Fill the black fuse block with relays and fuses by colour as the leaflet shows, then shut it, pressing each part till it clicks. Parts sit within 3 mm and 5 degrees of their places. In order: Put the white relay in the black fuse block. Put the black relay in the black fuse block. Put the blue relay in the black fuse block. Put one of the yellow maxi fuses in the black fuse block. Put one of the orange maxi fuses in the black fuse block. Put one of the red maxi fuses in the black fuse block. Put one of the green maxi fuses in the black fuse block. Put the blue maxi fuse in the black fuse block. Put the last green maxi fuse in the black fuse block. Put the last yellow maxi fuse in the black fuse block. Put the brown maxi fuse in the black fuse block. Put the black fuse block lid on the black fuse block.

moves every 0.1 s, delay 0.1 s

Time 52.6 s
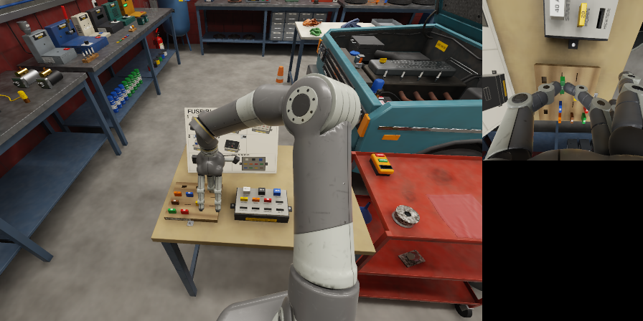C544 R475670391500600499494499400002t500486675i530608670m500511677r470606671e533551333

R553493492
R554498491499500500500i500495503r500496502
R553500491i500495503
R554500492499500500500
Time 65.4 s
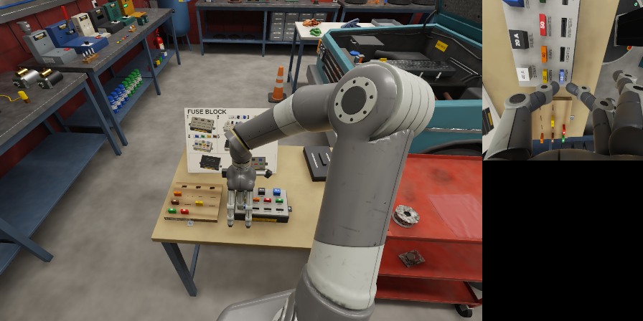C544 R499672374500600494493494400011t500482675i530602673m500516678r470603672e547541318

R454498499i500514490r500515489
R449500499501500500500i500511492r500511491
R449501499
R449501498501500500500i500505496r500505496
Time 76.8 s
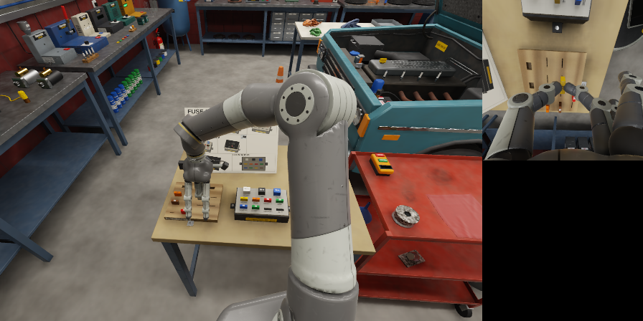C544 R467668381500600499493499400002t500487675i530606671m500512677r470605671e531546328

R554499493
R554500492
R554500492498500500500
R554500493
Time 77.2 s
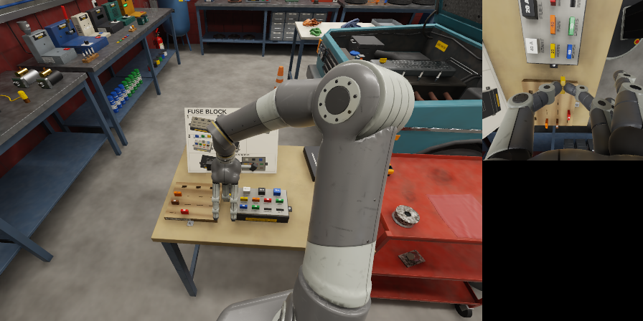C544 R491667377499600498493498400002t500487675i530600675m500512677r470600675e542540317

R554500493498500499500
R553500492e519495482
R545502494
R535505496
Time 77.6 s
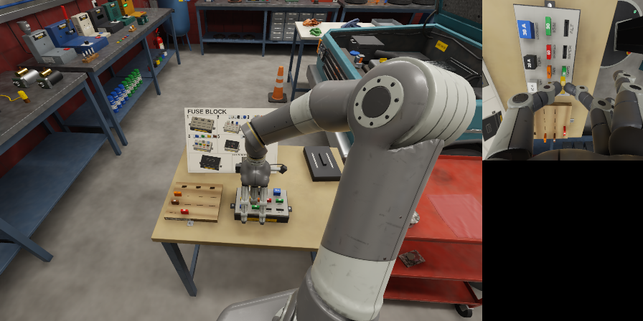C544 R514667374499600496493496400002t500487675i530600675m500512677r470600675e551536309

R522509497
R511515498
R504514500
R501506500
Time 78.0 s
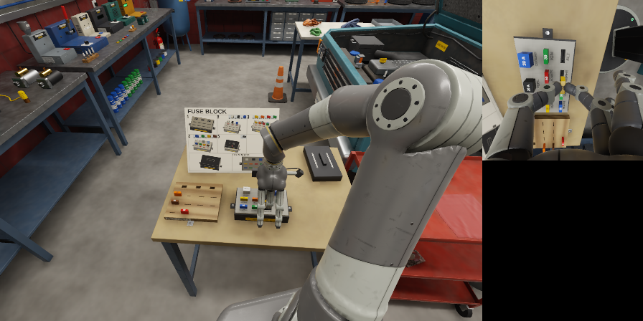C544 R525672372500600495493495400002t500487675i530600675m500512677r470600675e556537309

hold
R500499499500500500500
hold
hold
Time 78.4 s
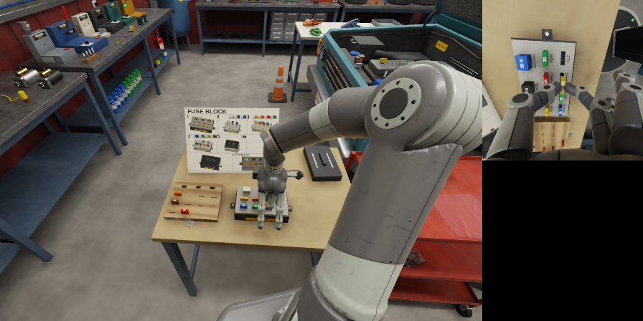C544 R526672372500600495493495400002t500487675i530600675m500512677r470600675e556537309

R500503500
R500505500501500500500
R500506500
R500506499501500500500
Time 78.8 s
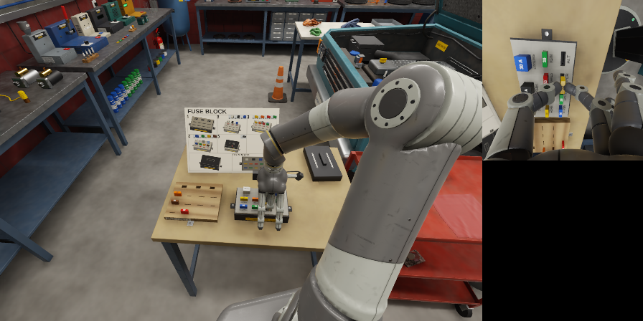C544 R526674372500600496493496400002t500487675i530600675m500512677r470600675e556538309

R500507500
R500508500
R500508500
R500510500
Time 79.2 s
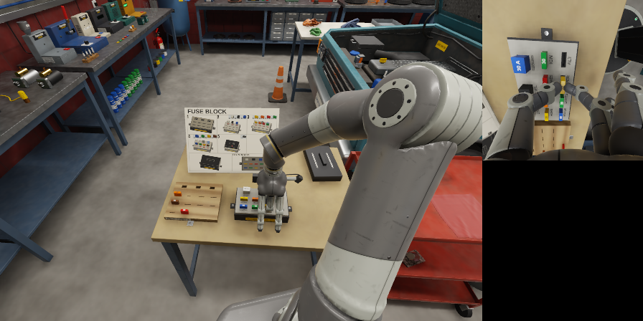C544 R525677372500600496493496400002t500487675i530600675m500512677r470600675e556539311

R500512500
R500514500
R500511500
hold
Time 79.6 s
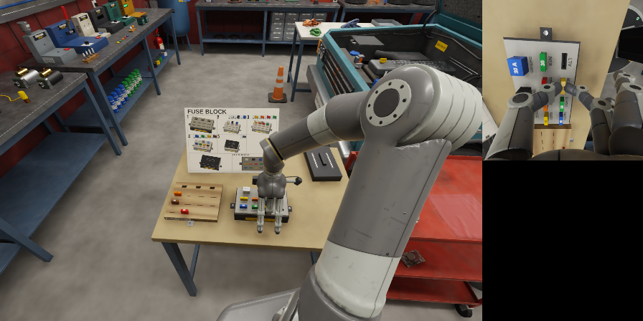C544 R525679373500600497493497400002t500487674i530600675m500512677r470600675e557540313

R500505500
R500501500
hold
R500502500
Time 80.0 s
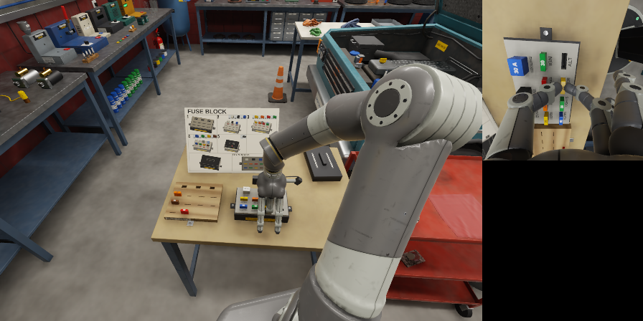C544 R526679372500600496493496400003t500487675i530600675m500513677r470600675e557540312

hold
hold
Rt500510496m500483493
Rt500501500m500499500
Rt500498500m500501500
Rt500497500m500502500
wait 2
Rt500498500
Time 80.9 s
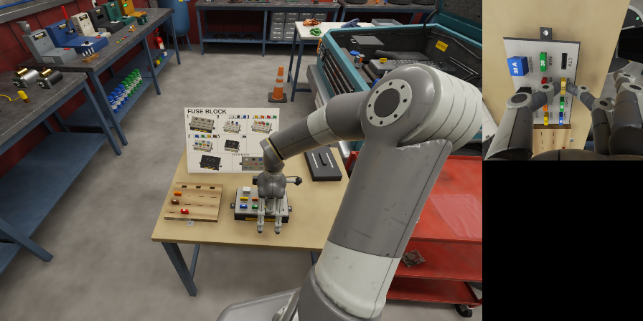C544 R526679372500600497493496400007t500485674i530600675m500515677r470600675e557540312

hold
R500495500
R500484500t500498501
R494479501
